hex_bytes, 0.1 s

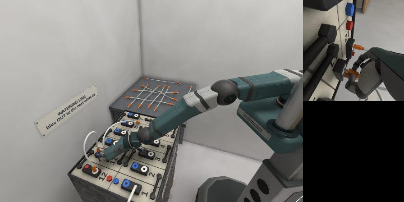R -234 576 450, -71 51 48, -60 -9 -80, 2, tips 18 34 106, 20 56 108, 6 46 63. Base. Camera 1479, 0 54 84, 100 1 0

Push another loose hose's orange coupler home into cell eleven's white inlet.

800800800800800800FFF800800800800800800800800800800800800
